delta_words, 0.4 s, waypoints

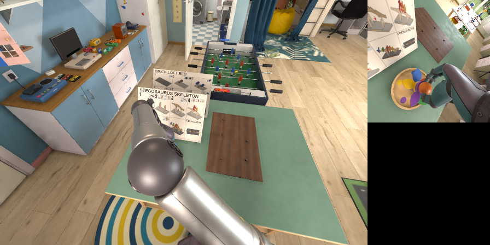R -103 628 453, -25 97 -1, 97 25 6, 27, tips 16 22 124, 24 64 125, 6 64 126, -10 42 56, -22 42 51. Base. Camera 811, 0 73 68, 100 0 0

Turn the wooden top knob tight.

R left 6 down 2 near 3 cw 50 tipleft 1 close 1t500499500i500501500m500501500r500499500l501499501 B500500500
